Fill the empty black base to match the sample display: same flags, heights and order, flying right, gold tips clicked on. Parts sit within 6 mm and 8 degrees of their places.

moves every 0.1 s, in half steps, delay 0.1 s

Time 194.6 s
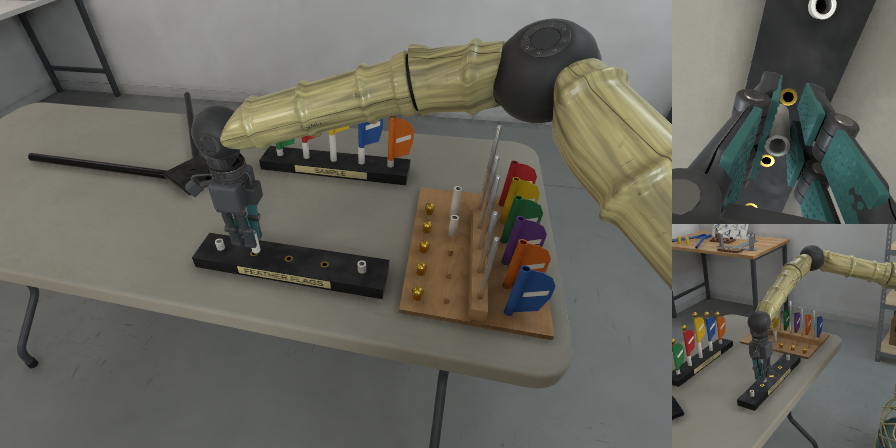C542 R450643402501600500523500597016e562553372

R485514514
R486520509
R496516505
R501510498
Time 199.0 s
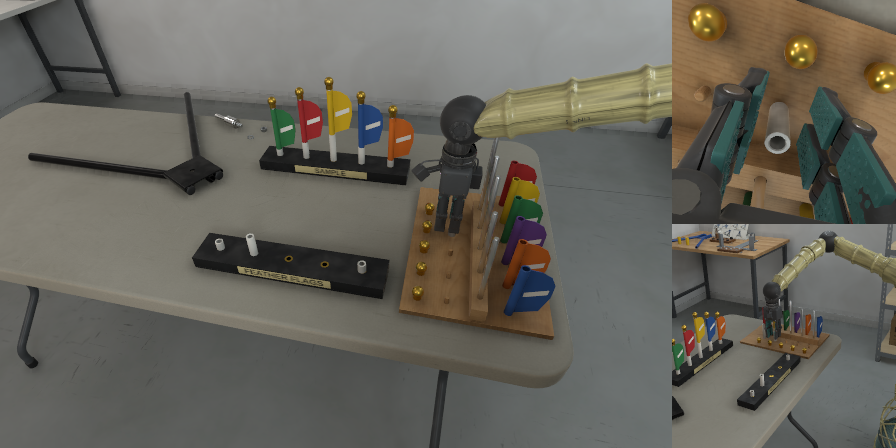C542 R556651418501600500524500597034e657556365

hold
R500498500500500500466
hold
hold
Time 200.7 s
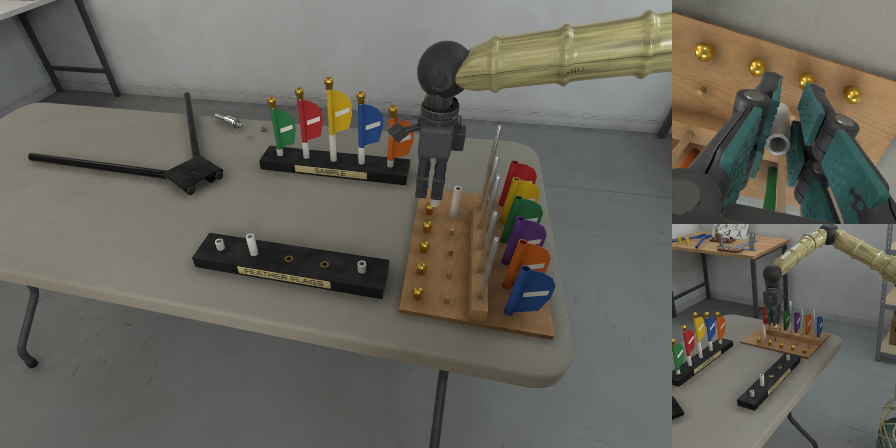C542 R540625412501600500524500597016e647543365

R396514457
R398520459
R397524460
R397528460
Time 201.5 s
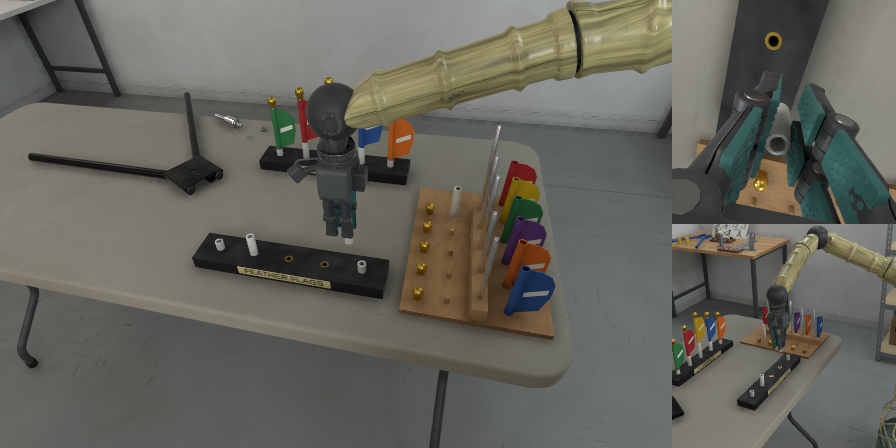C542 R497634395501600500524500597016e608541373

R472542489
R493524499
R500508500
hold
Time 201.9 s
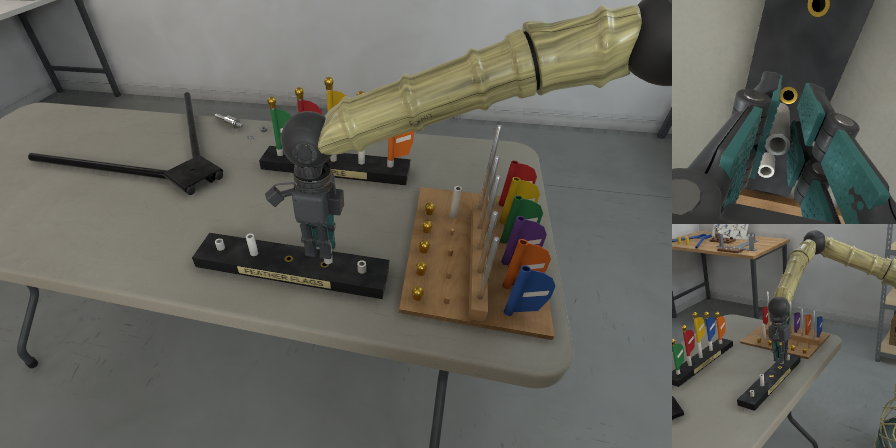C542 R488643392501600500524500597016e599544375

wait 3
R500500500
hold
hold
R493508508
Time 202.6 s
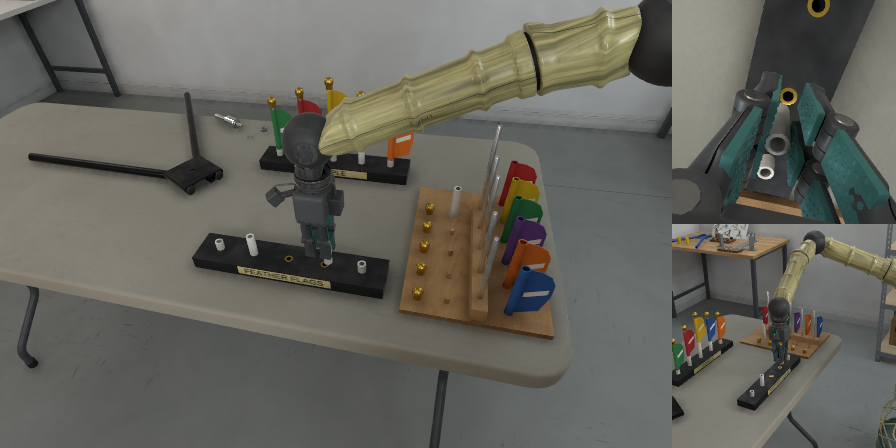C542 R488643392501600500524500597016e599544375

R485514514
R488518511
R495516503
R501510498
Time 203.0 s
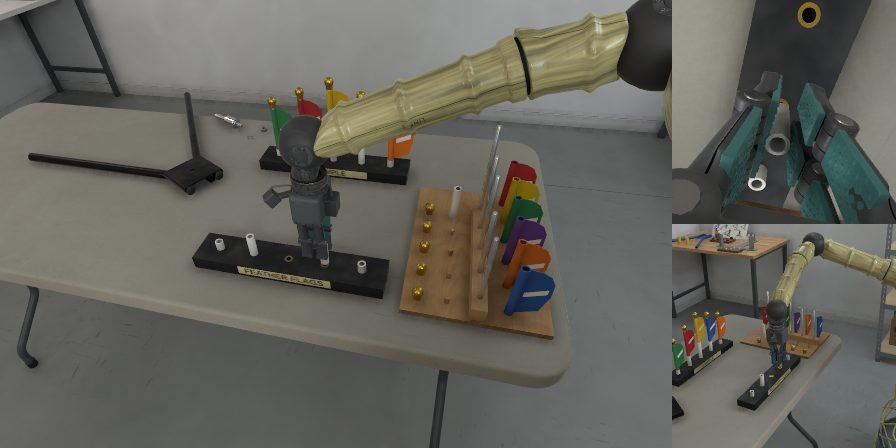C542 R486645394501600500524500597016e597546375

R501506498499500502518
hold
hold
hold
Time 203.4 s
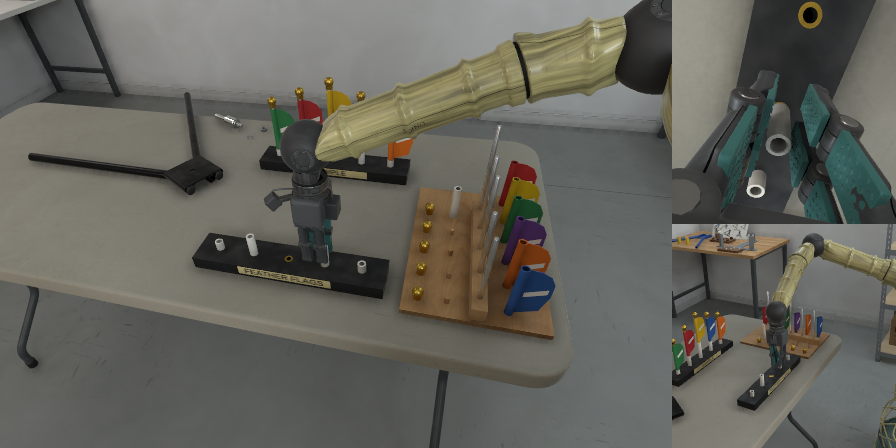C542 R487647394500600499524501597030e597547376

R500494500
R500474500
R502448501
R515422508
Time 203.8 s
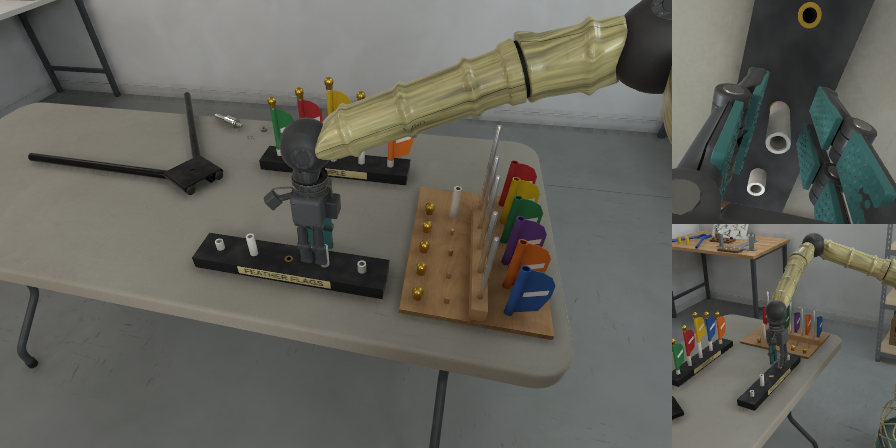C542 R487645394500600499524501597034e598546375

R531412516
R554424529
R574442540
R587462547
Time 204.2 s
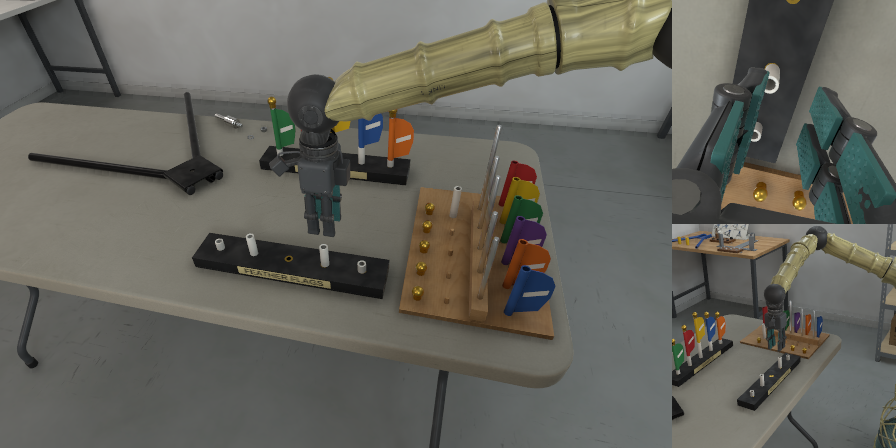C542 R493628398500600500524500597034e606539373

R594472550
R593482552
R593488552501500498500
R594496550
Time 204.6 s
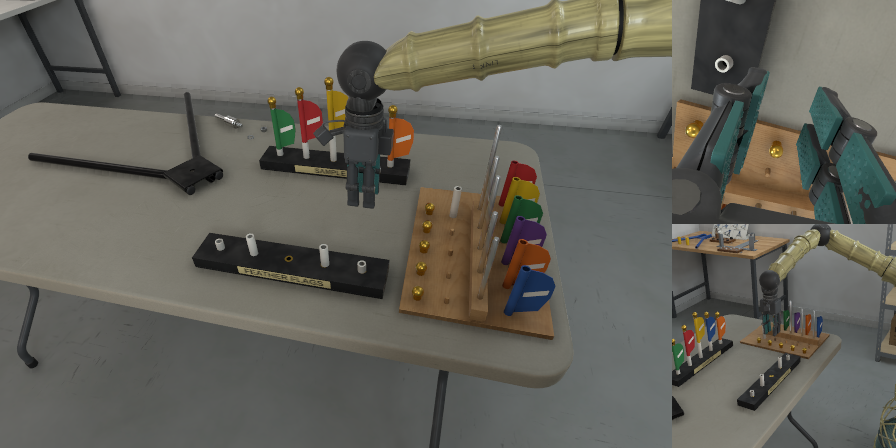C542 R513622408499600499524501597034e624539371

R596502552
R594508553e566526491
R591516551
R591522551
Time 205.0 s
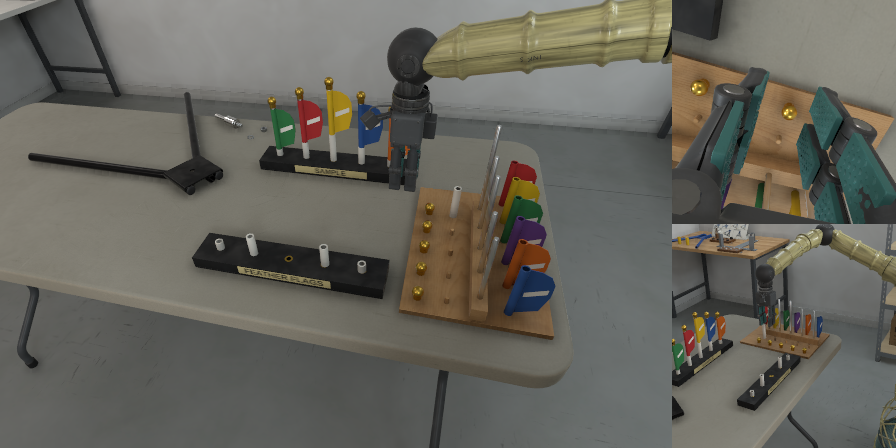C542 R533622419500600500524500597034e639543368

R591526551
R585536545
R578546542
R550546528
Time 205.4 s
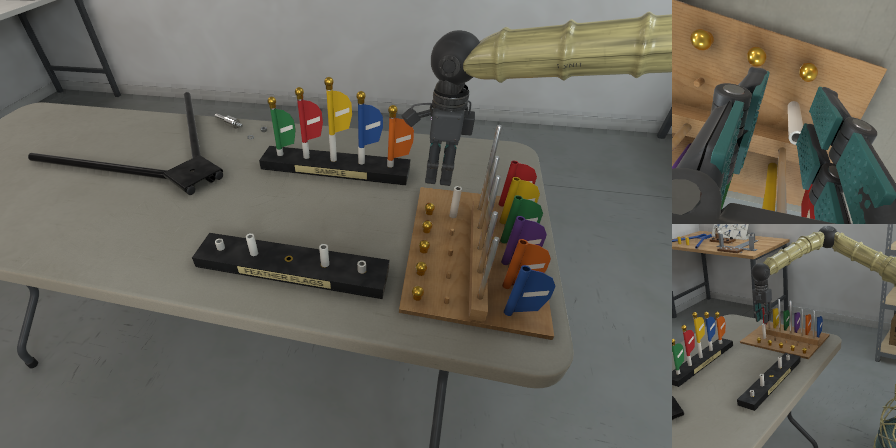C542 R553628430500600499524501597034e651549366

R524540513
R504522501
hold
hold
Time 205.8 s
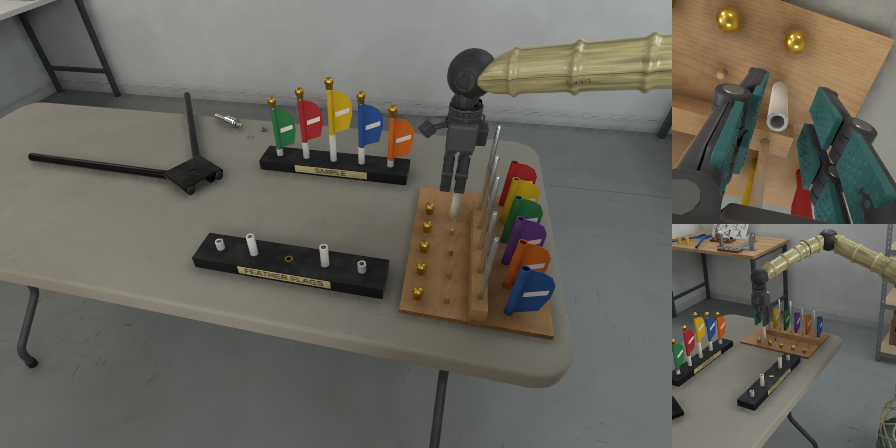C542 R560637434500600499524501597034e655553366

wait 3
R498498499
R497498497
hold
R498498499
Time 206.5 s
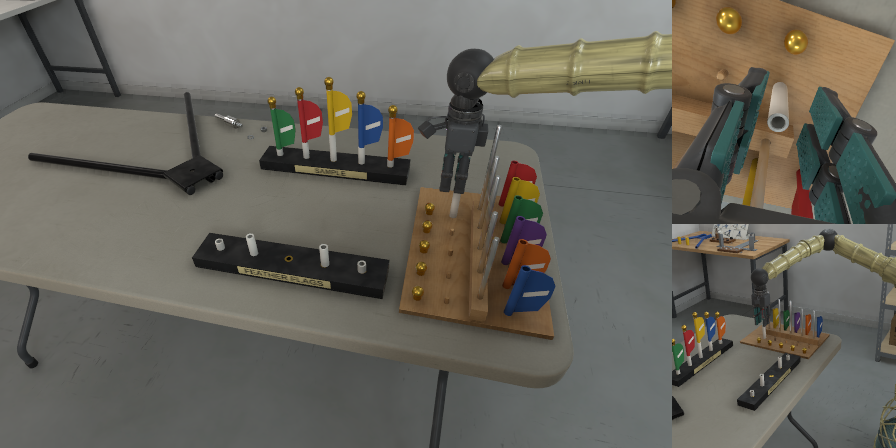C542 R560636434500600500524500597034e655553365

hold
hold
R498512499
R498526499
R498534499
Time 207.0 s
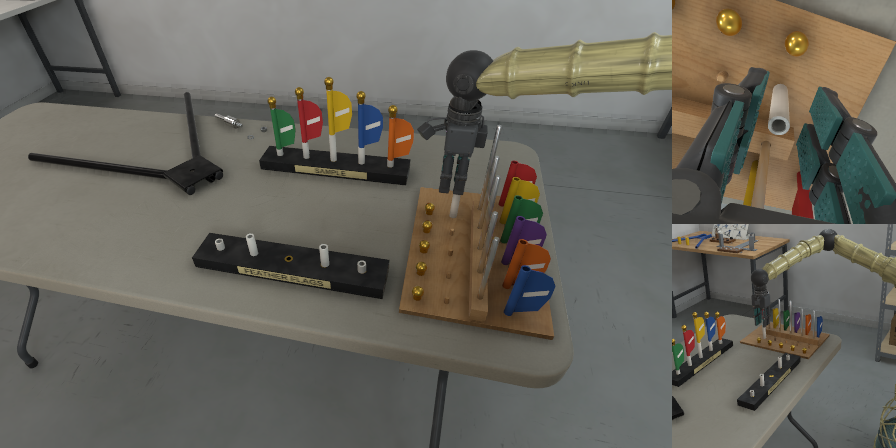C542 R559638434500600500524500597034e654553366

R500530500
R500518500
R498508499
hold
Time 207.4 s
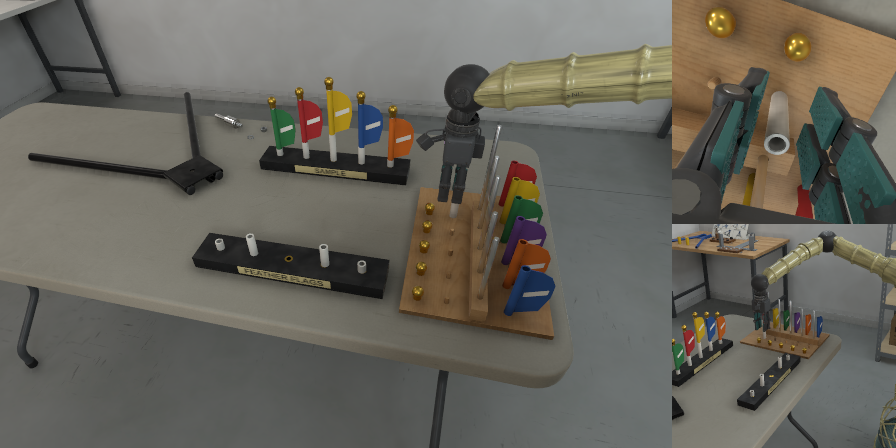C542 R559643434500600500524500597034e654555367

hold
R500498500500500500466
hold
hold
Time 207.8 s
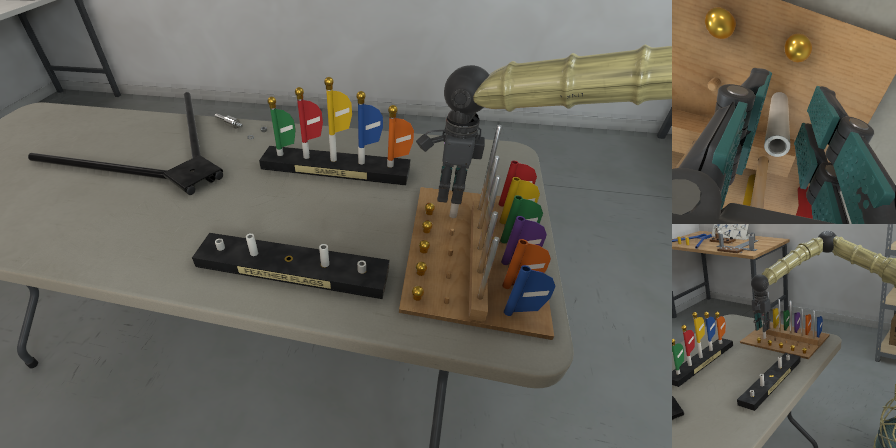C542 R559644434500600500524500597022e654555367

hold
hold
R498492499
R498480499
R498464499
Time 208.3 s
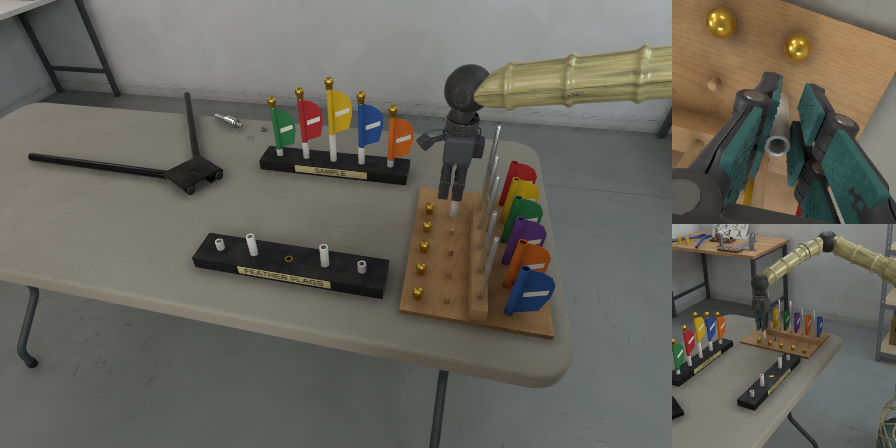C542 R559643434500600500524500597016e654555367

R497448497
R487424494
R471408488
R444414475e469464502
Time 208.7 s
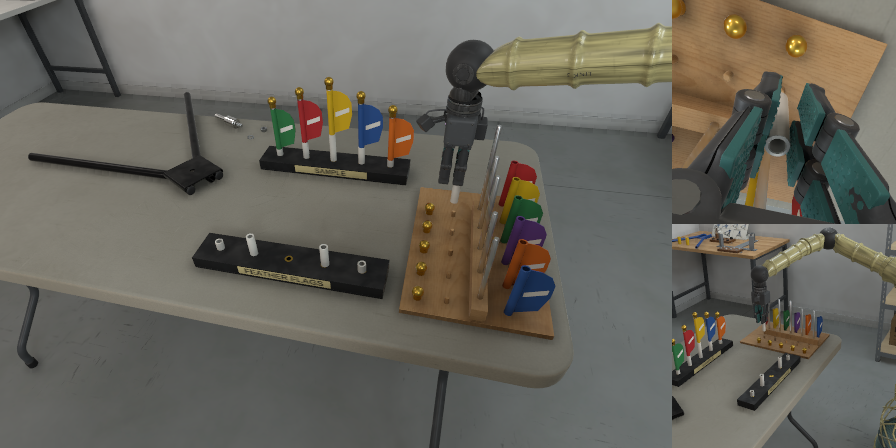C542 R558630433500600500524500597016e654551365

R421434466e452468509
R404462461e437472514
R396480457
R396496457
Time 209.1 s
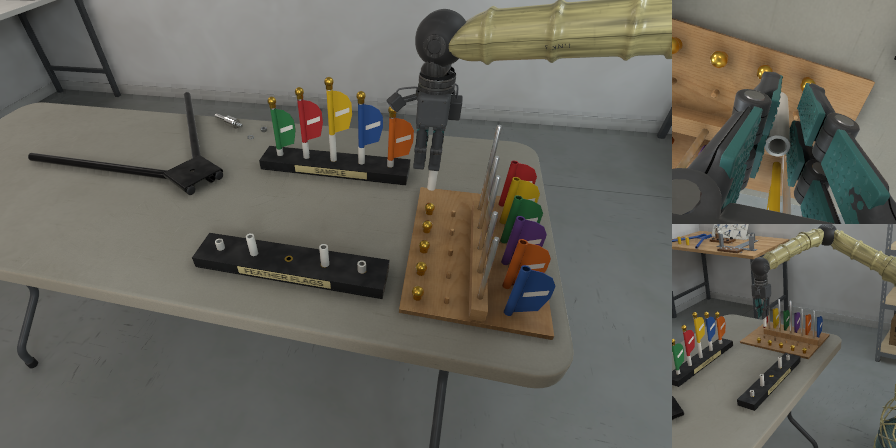C542 R540618426500600500524500597016e645544366

R398504456500500500500
R398508456
R396510457
R395514456
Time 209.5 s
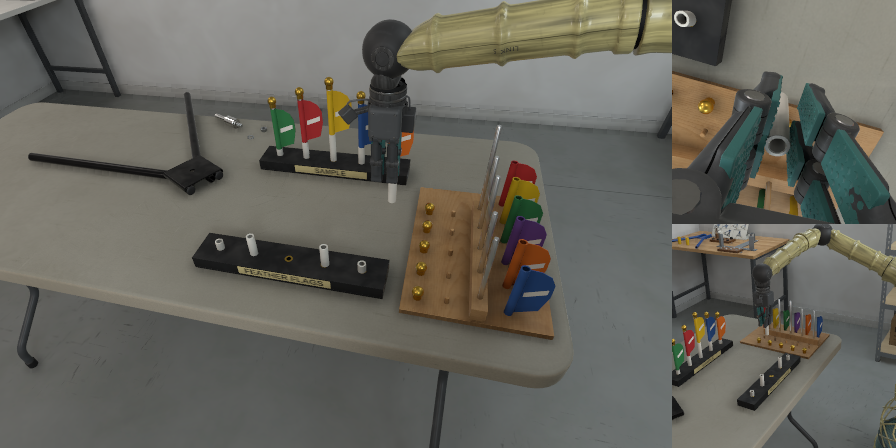C542 R518618417501600500524500597016e628540370

R396520457
R396520457
R399518457
R399520457
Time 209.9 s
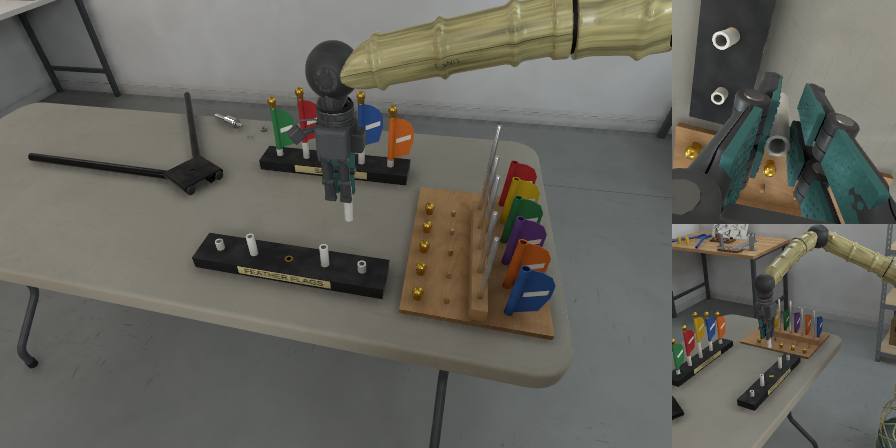C542 R496622408501600500524500597016e609538372

R399524457
R404532458
R412540463
R442542476
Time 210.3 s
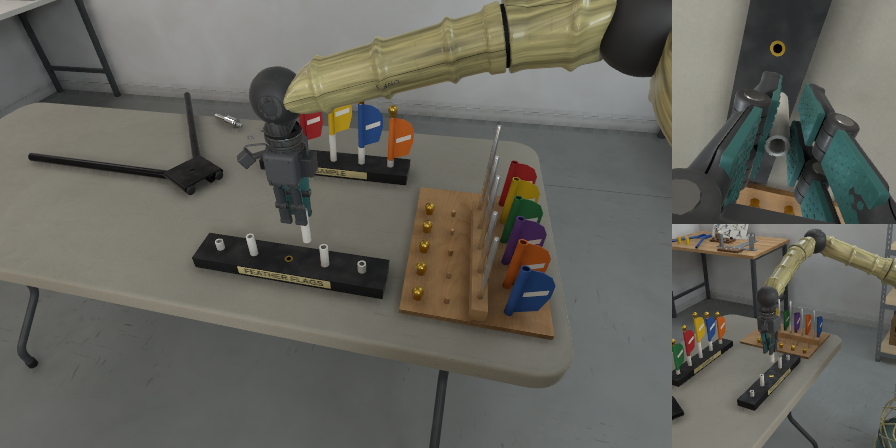C542 R475629399501600500524500597016e590540373

R472540486
R493522496
hold
hold
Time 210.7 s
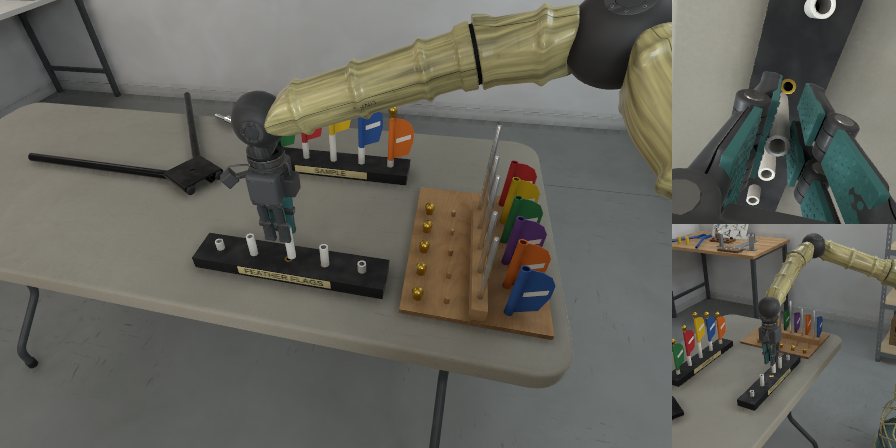C542 R469635397501600500524500597016e581543373

hold
hold
hold
R502500501
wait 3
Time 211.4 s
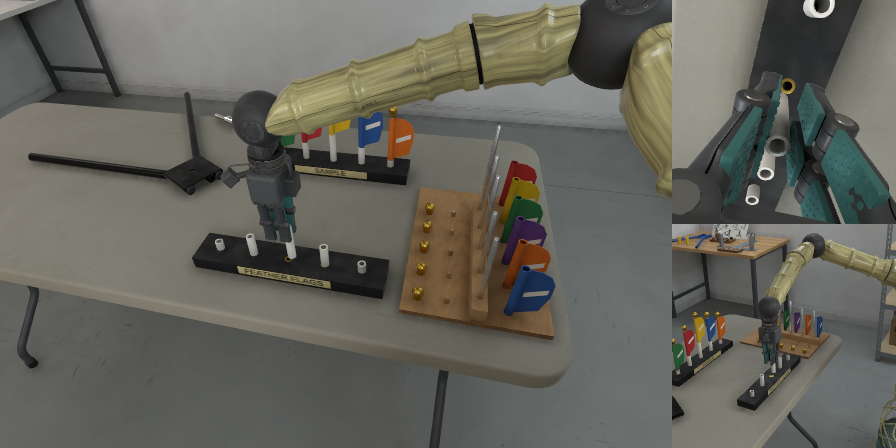C542 R470635397501600500524500597016e582543373

R492508506
R484514512
R486518509
R495516503502500501500
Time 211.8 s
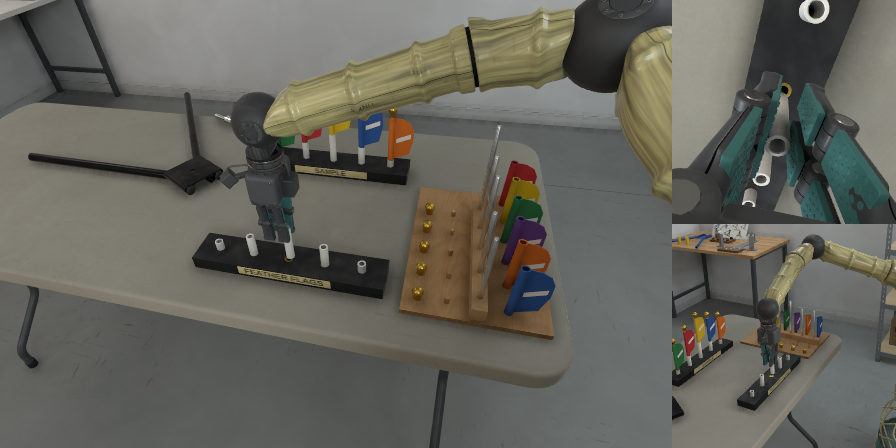C542 R468637398501600500524500597016e580545373

R500510500
R500506500500500500518
R500502500500500500500
hold
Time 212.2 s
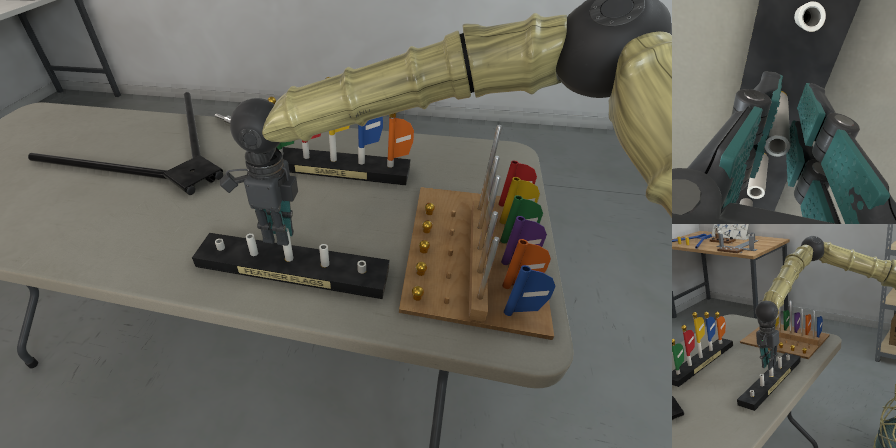C542 R467639399500600500524500597019e579546374

hold
R498496499
R498476499
R504450498500500500496
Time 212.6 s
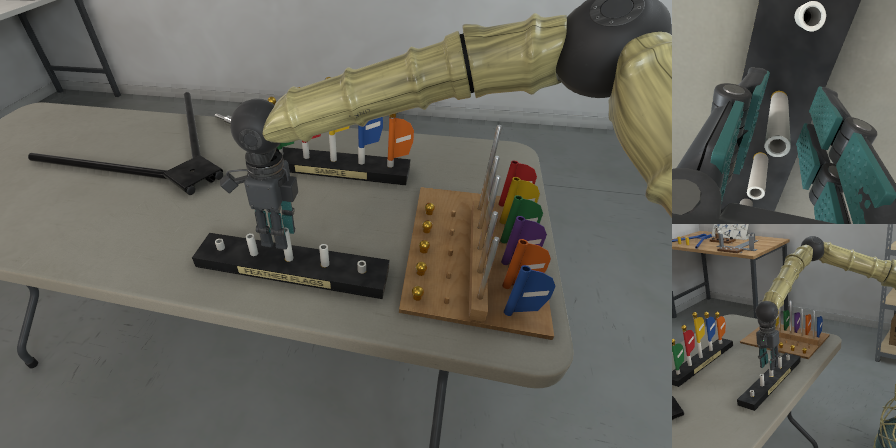C542 R467639399500600500524500597034e579546374

R529432491
R555430482
R581446475
R594464468
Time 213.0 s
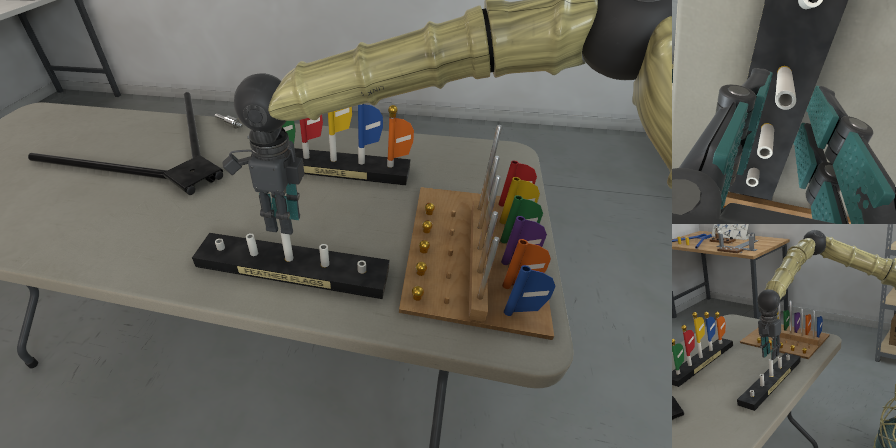C542 R473627397500600501524499597030e587539372

R601478466
R603482465
R604484466
R604484466e605496486
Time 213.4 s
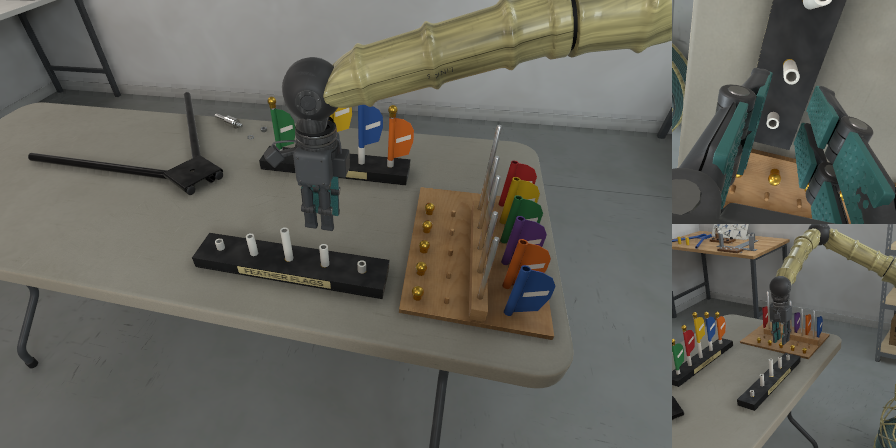C542 R494621390499600501524499597030e609533370

R604482466
R604482466
R603482465
R604482466
